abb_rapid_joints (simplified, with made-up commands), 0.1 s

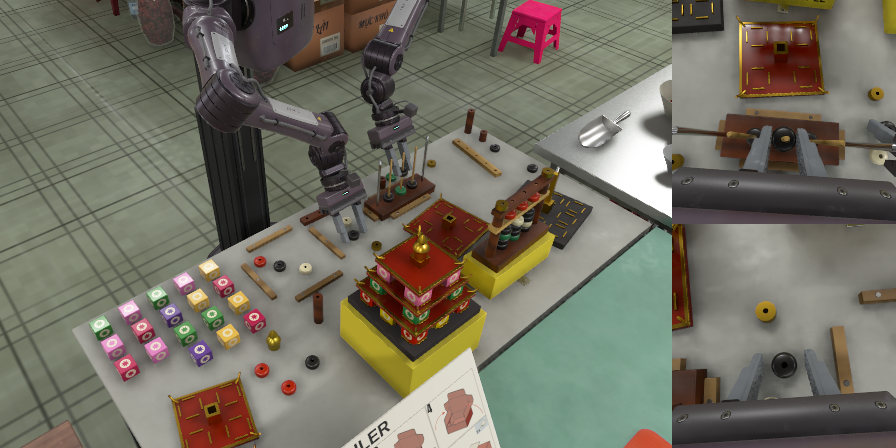R joints 83 48 -125 113 -47 -49 -13, 449 -236 837, 47 -18 -87, -34 -94 0, 46. L joints 94 10 -117 102 -52 -30 -23, 482 -48 921, 47 -17 -87, -35 -94 0, 27. Torso joints 793. Base. Camera 933 -1152 1812, -37 64 -67, 86 50 0
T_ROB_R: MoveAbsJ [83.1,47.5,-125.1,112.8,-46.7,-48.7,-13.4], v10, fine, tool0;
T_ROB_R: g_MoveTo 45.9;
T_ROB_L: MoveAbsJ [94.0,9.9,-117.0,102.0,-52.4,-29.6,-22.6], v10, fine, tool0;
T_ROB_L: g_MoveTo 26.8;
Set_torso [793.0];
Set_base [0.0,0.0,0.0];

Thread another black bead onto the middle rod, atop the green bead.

T_ROB_R: MoveAbsJ [83.1,47.6,-125.1,112.8,-46.5,-48.7,-13.4], v10, fine, tool0;
T_ROB_L: MoveAbsJ [91.5,8.2,-120.8,99.0,-47.4,-31.1,-24.5], v200, fine, tool0;
T_ROB_L: g_MoveTo 0.2;
